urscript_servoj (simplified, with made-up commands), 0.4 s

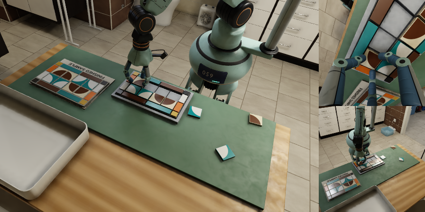R joints 32 24 110 9 38 -39, 381 -240 902, 2 1 -100, 100 0 2, 41, tips 0 -24 147, 26 11 147, -28 18 148. Torso joints 260. Base. Camera 1034 91 1516, -65 -23 -72, -42 90 9
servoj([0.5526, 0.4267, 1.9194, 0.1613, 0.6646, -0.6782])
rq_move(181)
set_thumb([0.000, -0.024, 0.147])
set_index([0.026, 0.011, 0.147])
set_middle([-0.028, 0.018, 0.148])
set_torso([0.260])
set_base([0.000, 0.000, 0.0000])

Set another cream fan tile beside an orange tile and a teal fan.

servoj([0.5389, 0.4309, 1.9120, 0.1200, 0.6688, -0.6317])
rq_move(208)
set_thumb([0.000, -0.017, 0.143])
set_index([0.011, 0.006, 0.141])
set_middle([-0.013, 0.008, 0.141])
